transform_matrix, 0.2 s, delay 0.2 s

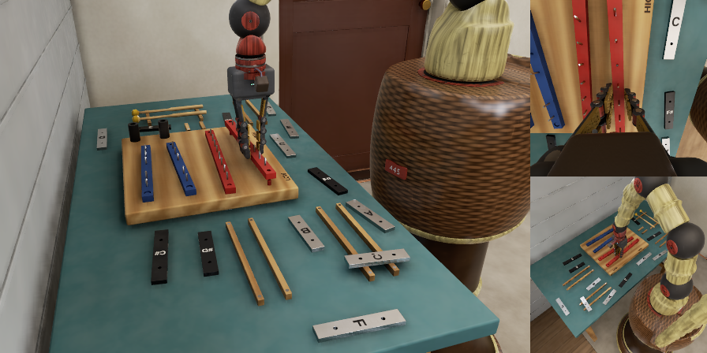R 435 -214 76, 0 -1 -100, -98 21 0, 21. Base. Camera 908 618 488, -46 -76 -46, -85 52 -1
matrix: -0.210 -0.978 -0.001 0.435 -0.978 0.210 -0.005 -0.214 0.005 0.000 -1.000 0.076; gripper: 0.021
base: 0.000 0.000 0.000

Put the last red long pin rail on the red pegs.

matrix: -0.210 -0.978 -0.001 0.436 -0.978 0.210 -0.005 -0.213 0.005 0.000 -1.000 0.073; gripper: 0.013
